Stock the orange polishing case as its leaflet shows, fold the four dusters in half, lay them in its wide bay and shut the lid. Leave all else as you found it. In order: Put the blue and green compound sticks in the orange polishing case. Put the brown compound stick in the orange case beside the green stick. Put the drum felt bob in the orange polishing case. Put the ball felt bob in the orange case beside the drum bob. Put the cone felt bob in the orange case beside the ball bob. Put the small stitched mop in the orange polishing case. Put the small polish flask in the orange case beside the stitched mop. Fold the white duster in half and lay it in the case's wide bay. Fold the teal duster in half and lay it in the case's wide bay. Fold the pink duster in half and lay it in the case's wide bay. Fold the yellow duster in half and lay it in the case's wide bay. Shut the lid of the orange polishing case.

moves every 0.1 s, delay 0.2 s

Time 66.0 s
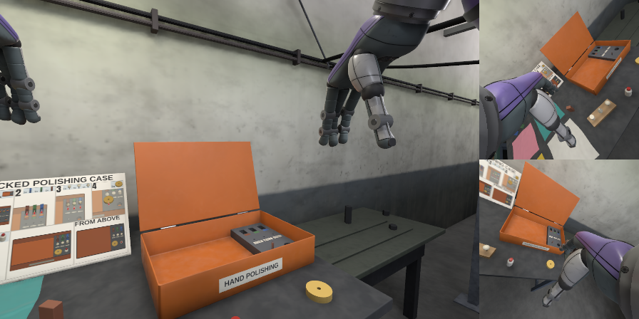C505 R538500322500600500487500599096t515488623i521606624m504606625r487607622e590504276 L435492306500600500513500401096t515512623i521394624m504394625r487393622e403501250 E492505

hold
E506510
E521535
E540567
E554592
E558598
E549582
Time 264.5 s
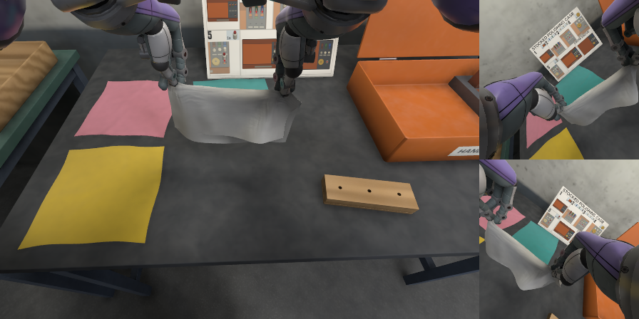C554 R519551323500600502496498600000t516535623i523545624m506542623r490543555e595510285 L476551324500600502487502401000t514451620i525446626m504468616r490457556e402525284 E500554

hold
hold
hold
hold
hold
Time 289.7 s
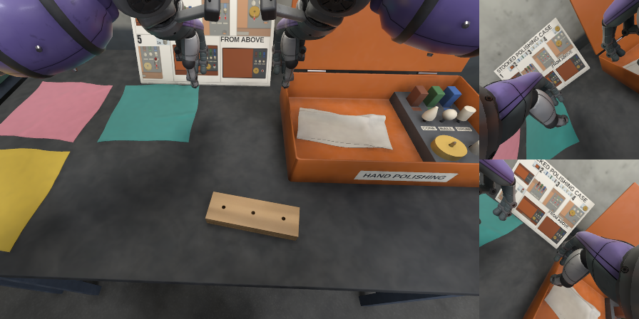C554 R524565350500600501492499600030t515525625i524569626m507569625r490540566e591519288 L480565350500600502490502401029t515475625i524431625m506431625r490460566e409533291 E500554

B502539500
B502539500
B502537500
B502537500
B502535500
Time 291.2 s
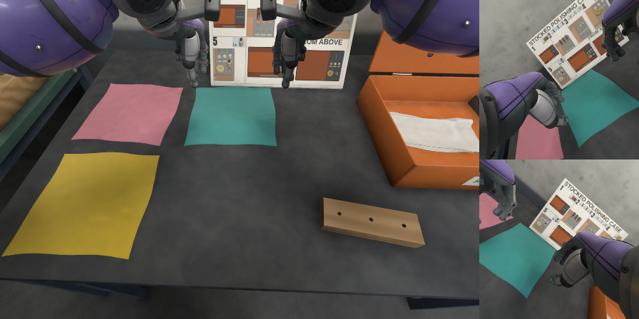C554 R524565350500600501492499600030t515525625i524569626m507569625r490540566e592519288 L480564350500600502490502401029t515475625i524431625m506431625r490460566e410533291 E500554

B501516501
B501513500
B501511499
B501509500
B500506500
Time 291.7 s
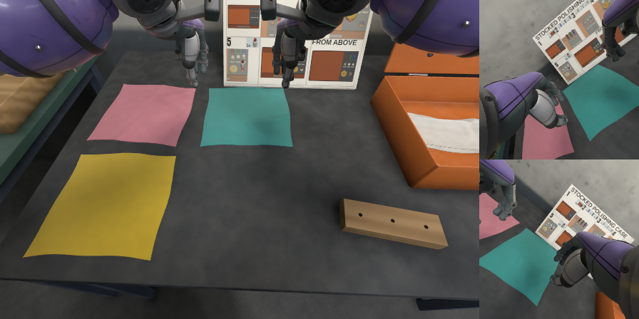C554 R524565350500600501492499600030t515525625i524569626m507569625r490540566e593519288 L480565350500600502490502401029t515475625i524431625m506431625r490460566e411533291 E500554

B500504500
hold
hold
hold
hold
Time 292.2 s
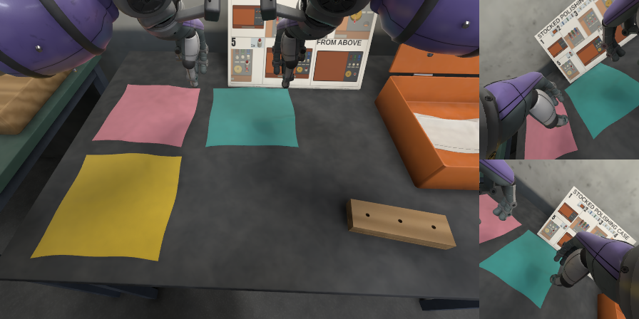C554 R524565350500600501492499600030t515525625i524569626m507569625r490540566e593519288 L480565350500600502490502401029t515475625i524431625m506431625r490460566e411533290 E500554

hold
R500501501i500499500m500499500 L500501501
R501506504t500495500i500505500m500505500 L502506504t500506500i500494500m500495500
R503511508t500489500i500510500m500511500 L504511508t500511500i500489500m500489500
R504515512t500487500i500513500m500513500 L505515512t500513500i500488500m500488500
R505518514 L506519514
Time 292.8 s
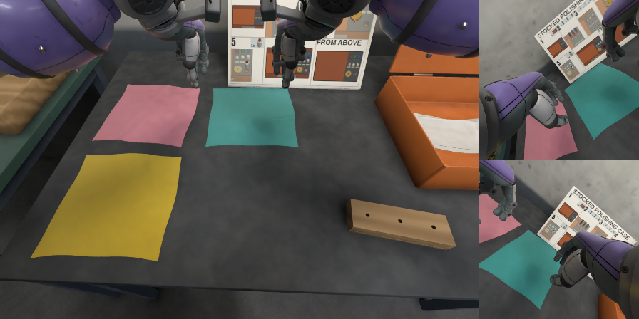C554 R524566351500600501492499600035t515522625i524572626m507572626r490540566e593521288 L481566351500600501490502401036t515478625i524427625m506428626r490460566e413534291 E500554

R505521515 L506521515
R505521516 L506521516
R505521516501500500500 L507522516
R506521516 L507521516
R506522516501501500500e495508503 L507522516
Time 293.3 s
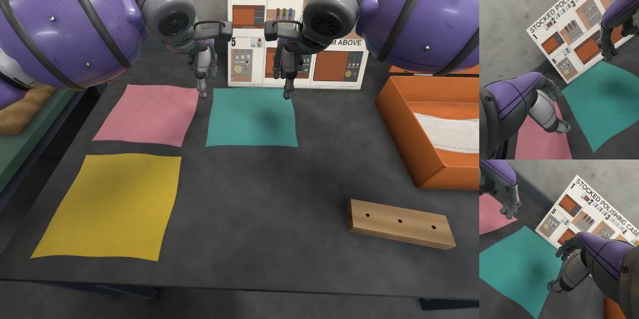C554 R527577359500600500492499600057t515511625i524583626m507583626r490540566e591527290 L484577359500600501490501400057t515489625i524418625m506418626r490460566e419539293 E500554

R506522516 L507522516
R505521516 L507521516e514506504
R505522515 L506522515e514505504
R505522513 L506522513
R504524511 L505524511
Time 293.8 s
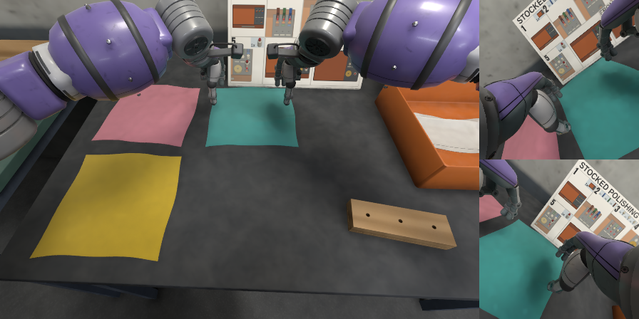C554 R530589368500600501492499600057t515511625i524583626m507583626r490540566e587532292 L488589368500600501490501400057t515489625i524418625m506417626r490460566e426543296 E500554

R502523507 L503523507
R501523504 L501524503
R500521502 L500521502
R500516500 L500517501
R501509500 L501509500
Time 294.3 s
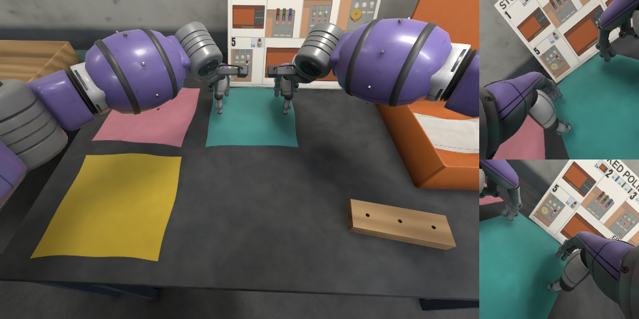C554 R531601372500600501492499600057t515511625i524583626m507583626r490540566e584539293 L489602372500600501490501400057t515489625i524418625m506417626r490460566e431549296 E500554

R500503500 L500503499
hold
hold
hold
R501501500 L500501500
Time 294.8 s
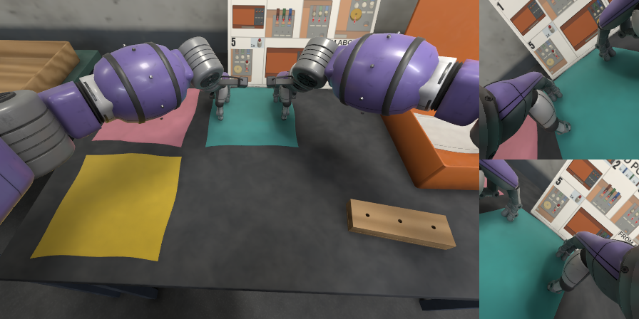C554 R531605372500600502492498600057t515511625i524583626m507583626r490540566e584540292 L490605372500600502490502401057t515489625i524418625m506417626r490460566e432551295 E500554

R500503500 L500502500
R500504500 L500503500
R500503500 L500504501
R500503500 L500504501
R500504500 L500503500
L500504500
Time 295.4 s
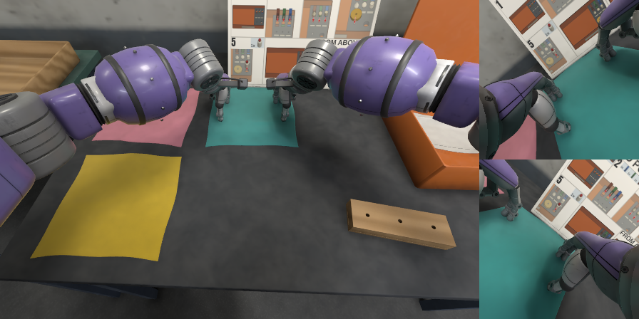C554 R532606372500600502492498600057t515511625i524583626m507583626r490540566e583541292 L490606373500600502490502400057t515490625i524418625m506417626r490460566e432551296 E500554

Rt501500499 Lt501499500
hold
R500504500
hold
Lm500499500
Rt501504501i500498500m500497500 Lt501496500i500503500m500503500
Rt501506501i500495500m500495500 Lt501495500i500505500m500505500
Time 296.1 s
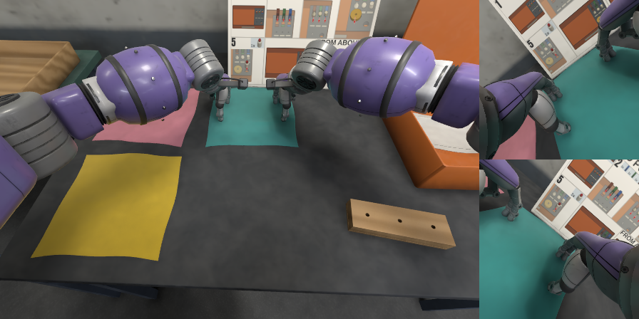C554 R531606372500600502492498600057t515510624i524583626m507583625r490540566e583541293 L490606373500600501490501400057t514490624i524418625m506417625r490460566e432551296 E500554

R501504500 Li500505500m500505500
Ri500495500m500495500 Lt501495500i500505500m500505500
Ri500494500m500495500 Lt501495500i500505500m500505500
Ri500494500m500495500 Li500505500m500505500
R500504501i500494500m500495500 Lt501499500i500505500m500506500
Rt500505500i500493500m500495500 Li500505500m500506500
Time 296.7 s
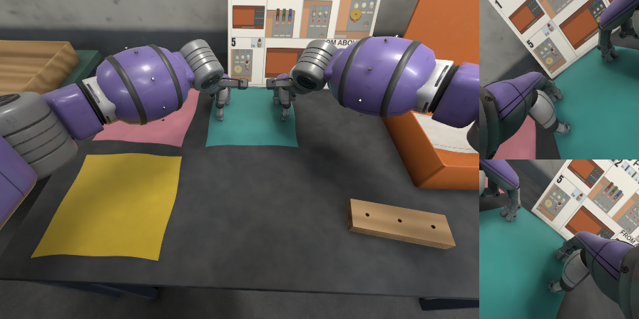C554 R532606372500600501492499600048t515512625i524574626m507575625r490540566e583541293 L490606373500600501490501401050t514489624i524426625m506423626r490460566e432551296 E500554

Ri500493500m500494500 Li500505500m500506500
Rt501501500i499493500m500494500 Li500505500m500503499
Ri499492499m500494499 Li500505500m500501499
Ri499491499m500494500 L499505499i500506500
Ri500496499m500495500 Li500506500
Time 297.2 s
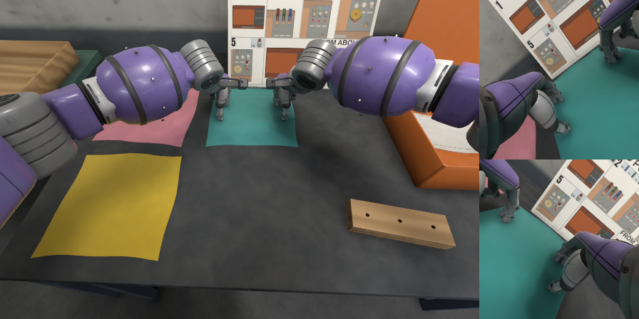C554 R531606372500600502492498600042t514511625i524568627m507567626r490540566e583541293 L490606373501600502490502401045t514490624i524433626m506427626r490460566e432551296 E500554

Rm500495500 Lt501497500i500503499
Rm500494500 L500505499t501481498i498510497m500508498r500500498
Rm500495500 Lt503465493i497517494m499516495r500500497
Rm500495500 Lt505454486i497520492m499520493r500500497
Rm500494500 Lt504463486i498517493m499516494r500500497
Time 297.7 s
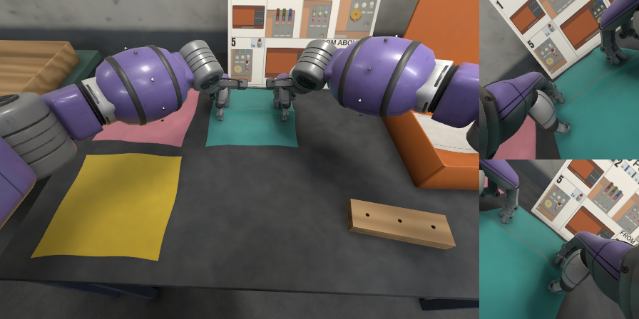C554 R532606372500600501492499600035t515511625i524564626m507558626r490540566e583541293 L490606373501600501490502400034t514486624i523441624m506432624r490460565e432552296 E500554

Rm500494500 Lt502478490i497515495m500511497r500500497
Rt500506500i500499500m499498499 Lt502478490i496516495m500509498r500500497
R500505499t501522497i499491498m499492496r500501499 L499503500t503476489m499510497r500500497
Rt503537491i497484494m498485491r500500497 L499504500500500501500t503475488i493517494m499512496r500499497
R501505500t505547484i496480492m498481489 Li497521491m500511496r500499497
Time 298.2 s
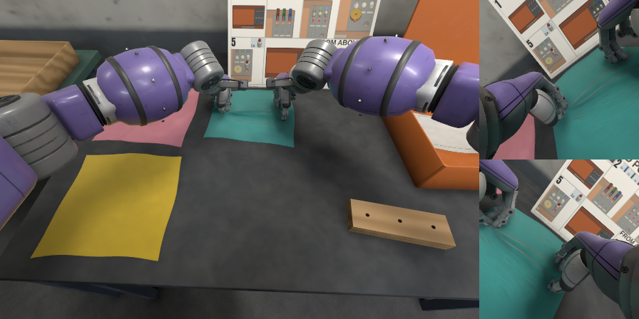C554 R531606372500600502492498600031t515512625i524562625m506554626r490540566e583541293 L490607373501600502490502401000t515458619i523451623m506448621r490460560e432552296 E500554

Rt504535485i497484493m498485492r500500497 Lt504478488i496523489m500509496
Rt503528487r500500497 Lt504477488m500509496r500499498
Ri500486494m498486492r500500497 Lm501507497
R500501500t503529486i501485494m498485492r500500497 L500500500500500500500t500507506i501499500m502493506r500501510
Rt503530486i500484494r500501497 Lt500506505m501495505r500502510
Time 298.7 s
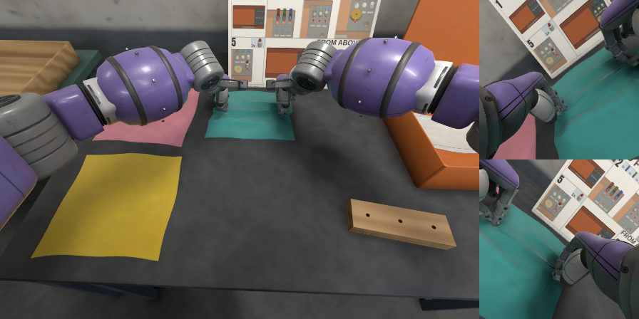C554 R531607372500600502492498600000t517535621i518550622m505543621r490540561e583541293 L490607373500600502490502401000t515454619i523454624m505456620r490458556e432552296 E500554

R500501500t502531485i497482493 Lt500504504m501497504
Rt501533484i495482492m498488491r500501498 Lt499502502m501500502
Rt502533483i494482491r500501499 Lt499502502
Rt502534483i494481491r500501499 Lt499500502
Rt502534482r500501499 Lm500500501
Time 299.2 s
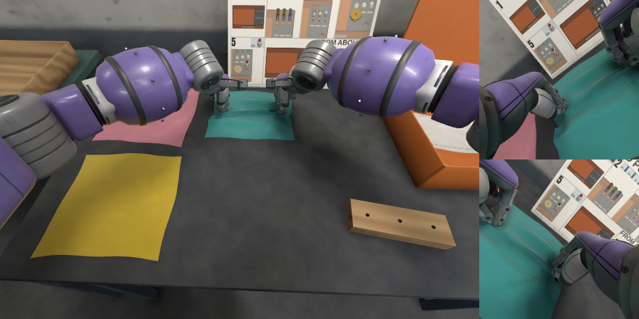C554 R531606372500600502492498600000t519536622i524548624m505537620r490541557e583541293 L489606373500600502490502401000t516454623i525450625m506453624r490460566e432552295 E500554

Ri493480490m499495497 Lt499499500i498503499
Ri493478488 L501502501t500486494i495511496m499509496r500500498
Rt504525486m500499500 Lt503470484i492519492m498515490r500500497
Ri492480489 Lt504462477i491523489m496519487r500500497
Rm500498498 Lr500500497
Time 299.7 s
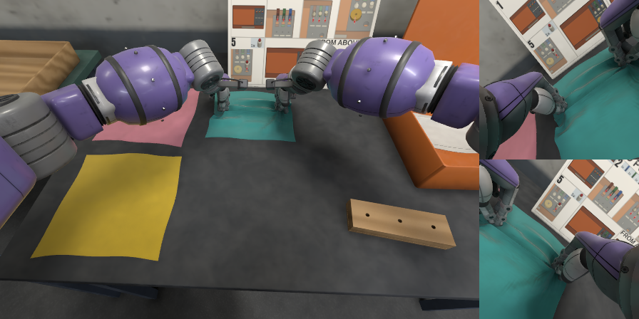C554 R531606372500600502492498600000t515547619i524548625m504532616r490543556e583541293 L489606373500600502490502400000t517452624i526449626m508453626r490460565e432551296 E500554

Lm497519487r500500497
Lr500500497
Lr500499497
L499502500r500499497
hold
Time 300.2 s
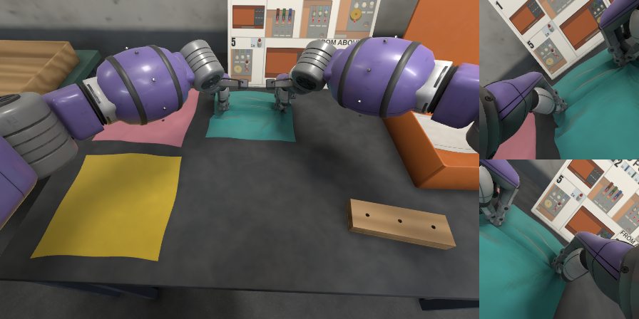C554 R531606372500600502492498600000t515549618i525547625m504533616r490543556e583541293 L490606373500600502490502401000t516450623i525451625m506454625r490460560e432551296 E500554

Lr500499498
hold
Lr500499499
Lr500499499
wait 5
R500499500 L499500500
R499497500 L500498500
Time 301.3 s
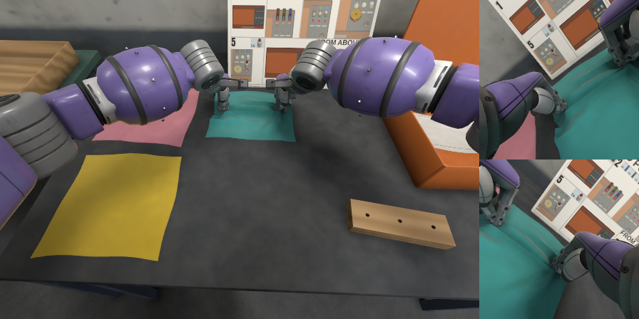C554 R531606372500600502492498600000t515549618i525547625m504533616r490543556e583541293 L490606373500600502490502401000t516450623i525452625m506454625r490457556e432551296 E500554

R499495500 L501496500
R499493500 L501493500
R500491500 L501491500
R500491500 L500491500
R500491500 L500492500
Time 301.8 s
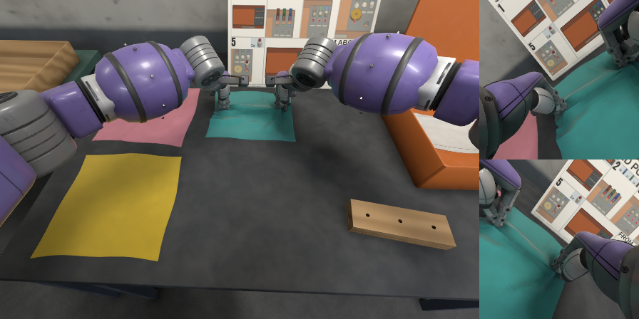C554 R531603372500600502492498600000t515550618i524545624m504533616r490543556e584540292 L490603373500600502490502401000t516450623i525452625m506454625r490457556e432550296 E500554

R500492500 L500492500
R500495500 L500495500t499506501i499498500m500496500r500501502
L500498500r500502505
Lt499506501r500502507
Lt500490495i497509496m500504497r500500502
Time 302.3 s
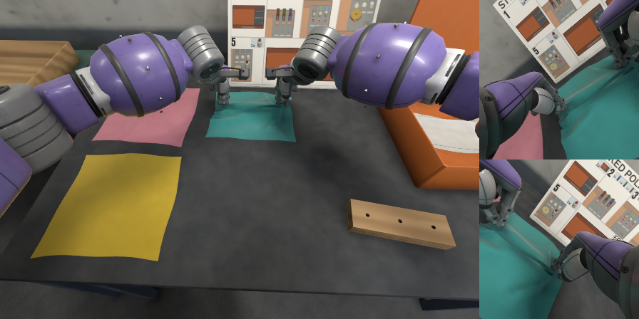C554 R531600372500600502492498600000t515550618i524545624m504533616r490543556e584538292 L490600373500600502490502400000t516452623i525448626m506452624r490458558e432549296 E500554

Lt501485493i496512495m500506496r500499497
Lt501491495i497508497m499503498r500500497
Lt499499499i498504499m499500501r500499497
Lt499504500i499502500m499497502r500499497
Lt499503500r500499499
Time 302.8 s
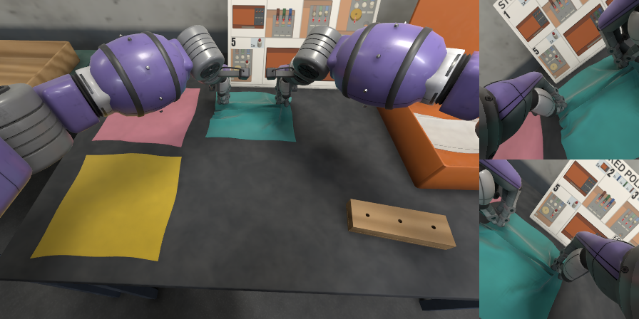C554 R531600372500600502492498600000t515550618i524545624m504533616r490543556e584538292 L490600373500600502490502401000t516451622i525448626m505453624r490458558e432549296 E500554

Ri493484491 Li500502499r500500502
Lr500501503
Lr500501503
Ri493483491 Lt499501500m499497502
Rt504516490i493484491r500501500
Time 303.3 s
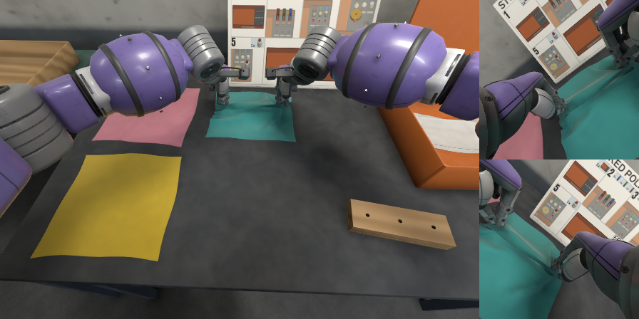C554 R531600372500600502492498600000t515550618i523545624m504533616r490543556e584538292 L490600373500600502490502401000t516454622i525450626m505453624r490458559e432549296 E500554

Rt504512495i497495498m500502502r500500501 Lt499501500m499496502
Rt502492504i502519505m502522510r500494513 Lt499502500i501499501
Rt499462509i501545504m504549513r499505547
Rt498447506i499553500m503564509r497540563 Lt499502500
Rt497452502i497536497m499550503r498570546
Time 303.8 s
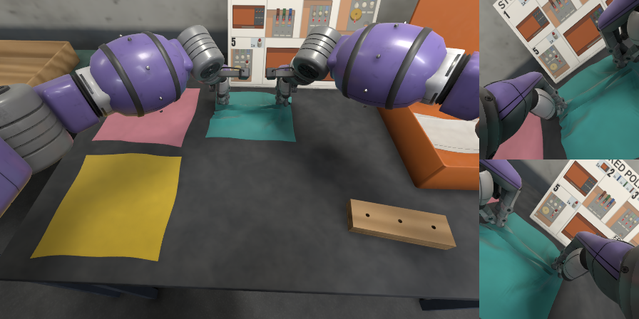C554 R531600372500600502492498600001t517542623i525565629m506551624r490536576e584538292 L490600373500600502490502401000t515453621i526449626m504452624r490459560e432549296 E500554

Rt501473497i497517497m496523498
Rt502485497i498510497m497512497r500523501
Rr500508499 Li499500500
Rr500504499 Lt499500499
Lt499506502i502492502m500496502r500501502
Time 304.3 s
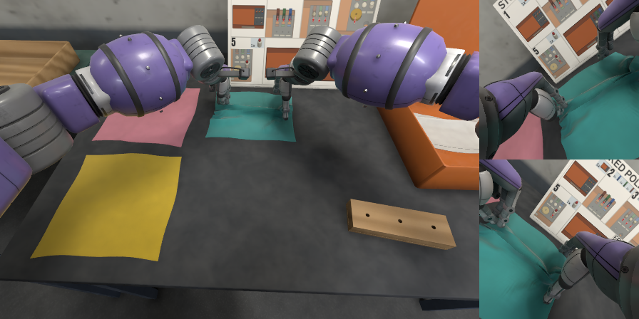C554 R531600372500600502492498600096t515489623i521604625m504605626r488603623e584538292 L490600373500600502490502401000t515454621i526449626m504450625r490459560e432549296 E500554

Lt498522505i502475504m500481505r500506514
Lt496541504i499456500m498462504r498489547
Lt500548499i498458496m499456500r498457558
Lt502536497i496475496m500464496r497431540
Lt502518497i496486496r499447513
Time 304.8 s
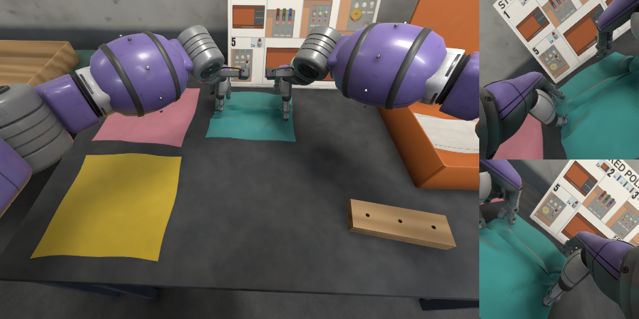C554 R531600372500600502492498600096t515488623i521605624m504606625r488607621e584538292 L490600373500600502490502401066t512493626i526410628m502413630r488449609e432549296 E500554

Lt501508498i497491497m501491497
Lr500492499
Lm500499499
hold
Lt501499501i499497499m501501500
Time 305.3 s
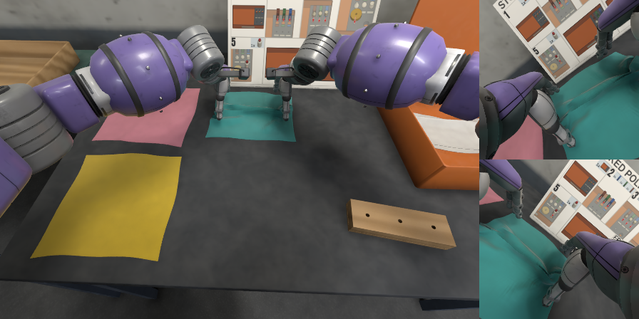C554 R531600372500600502492498600096t515488623i521605624m504606625r488607621e584538292 L490600373500600502490502401096t515513622i522397625m503393626r487394622e432549296 E500554

hold
hold
Rt500505501i500499500m500499500r500499500 Lt500494502i500501501m500501500r500501499
R500500498500501500500t500511501i500494501m500493500r500493500 L500501499t500489501i500507501m500507499r500506499
R500501497500502500500t500515501i500489501m500488500r500488500 L500501498t500488501i500512501m500512500r500511500
R500502497500502500500t500513500i500486500m500488500r500488500 L500502497t500489500i500513501m500512500r500512500
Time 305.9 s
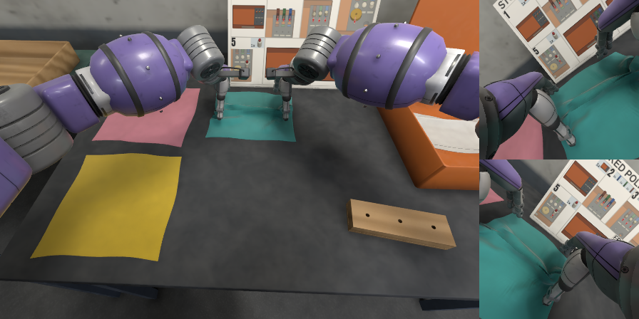C554 R531600372500600502493498600095t515493624i521602625m504604625r488604622e584538292 L490600373500600502490502401094t515506625i521398625m504396625r487396621e432549296 E500554

R500502496500502500500t499507500i500489500m500488500r500488500 L500502498500501500500t499490500i500512500m500512500r500512500
R501501496500502500500t499506500i500496500m500490500r500490500 L500502498t499500500i501500500m499500500r500506500
R501501496500502500500t500504500i500495500m500495500r500495500 L501501497t500488500i500505500m500503500r500506500
R500502496500502500500t500504500i500498500m499500500r500497500 L501501497t500499500i500502500m500503500r500502500
R500502496500503500500t501510500i500494500m500499500 L500502498t500498500m500505500r500503500
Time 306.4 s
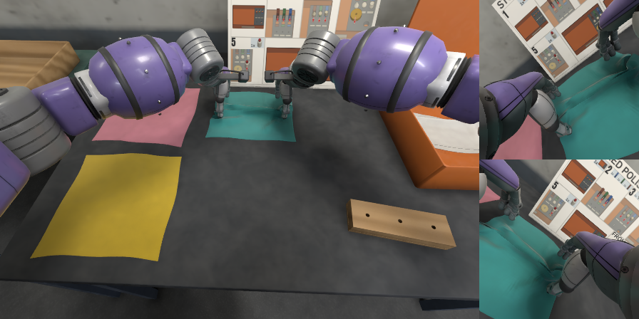C554 R531601370500600502497498600064t515508624i521587625m504586625r488587622e585539292 L490601371500600502489502401069t515494625i521411626m504408625r487412622e431550296 E500554

R500502497500503500500t500502500i500499500m500499500 L500502498499501500500t500501500i500502500m500505500r500502500
R500501497t500497500m500498500 L500501498t501488499i500506500m500503500
R500501497500501500500 L500501499t500501500i500501500
R500502499t500497500 L500502499t500494499i500504499m500504499
R500504500 L500504500t500505500i500498500m500501500
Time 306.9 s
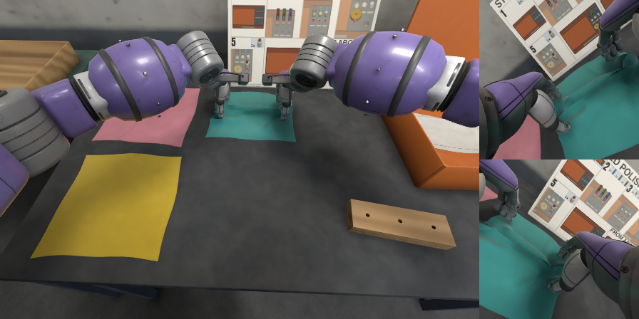C554 R531602368500600502501498600060t515510624i521584625m504585625r488585622e586540291 L490602370500600502488502401054t515485625i521417626m504415625r487415622e430550295 E500554

R500505500 L500505500t500504500i500498500
R500505500 L500505500
R500504500 L500504500
R500504500 L500504500
hold
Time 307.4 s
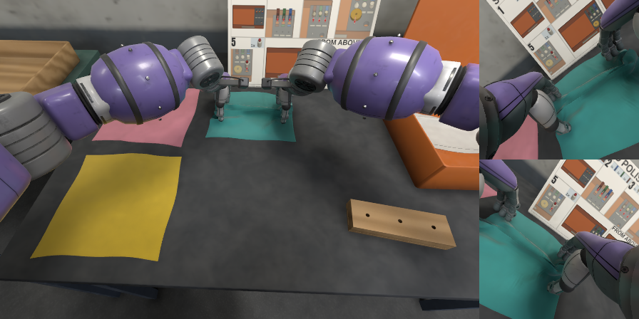C554 R531604368500600502501498600061t515509624i521584625m504585625r488585622e585541291 L490604370500600501489501401060t515491625i521416626m504416625r487415622e430551295 E500554

hold
hold
R500501500
L500501500
R500501500
R500501500 L500502500
